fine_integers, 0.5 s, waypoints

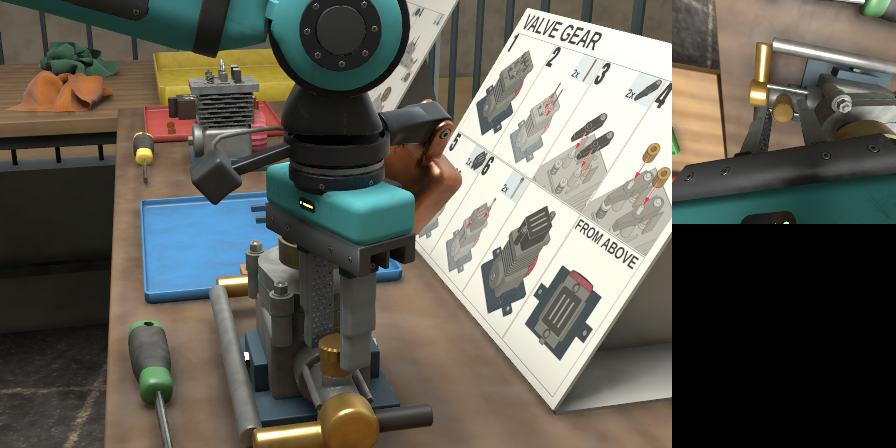R 503 -68 84, 0 -1 -100, -42 91 -1, 33. Camera 395 -604 373, 19 92 -35, 98 -20 0
50344,-6815,8416,6677,-30678,87,3333

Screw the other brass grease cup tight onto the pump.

50396,-6875,8445,10391,-29620,0,33
